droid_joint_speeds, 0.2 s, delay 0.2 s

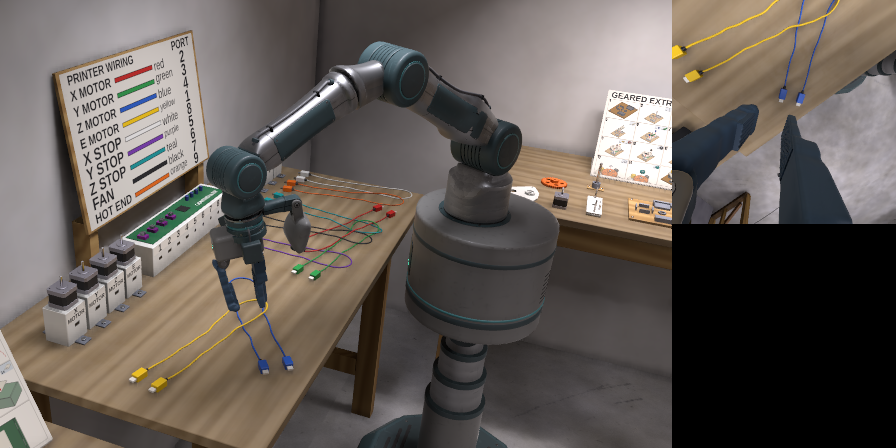R joints -63 54 60 4 74 -66, 321 614 1009, -13 -10 -99, -78 -60 16, 33. Torso joints 241. Base. Camera -139 1629 1701, 27 -86 -43, -94 -34 7

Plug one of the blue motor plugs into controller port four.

[0.00, 0.00, 0.03, 0.00, -0.03, 0.00, 0.63, -0.089, 0.000, 0.000, 0.00]
